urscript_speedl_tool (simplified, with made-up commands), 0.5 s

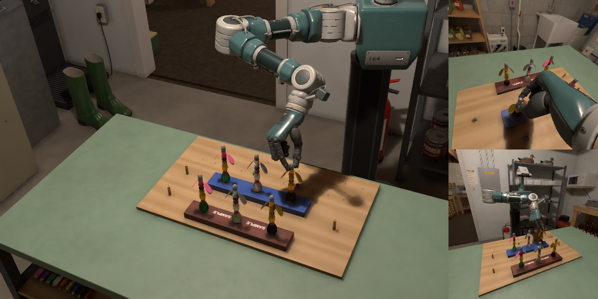R 114 894 1053, 17 89 -42, -92 0 -38, 1, tips 15 33 124, 16 55 126, 6 44 73, -10 40 65, -21 39 59. Base. Camera 1054, -4 62 78, 100 6 0

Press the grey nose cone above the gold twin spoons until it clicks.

speedl(in_tool([0.003, 0.001, -0.006, 0.00, 0.00, 0.00]), a=5)
rq_move(255)
set_thumb([0.002, 0.009, -0.003])
set_index([0.002, -0.008, -0.003])
set_middle([0.000, 0.000, -0.008])
set_ring([0.000, 0.000, -0.007])
set_little([0.001, 0.000, -0.006])
set_base([0.000, 0.000, 0.000])
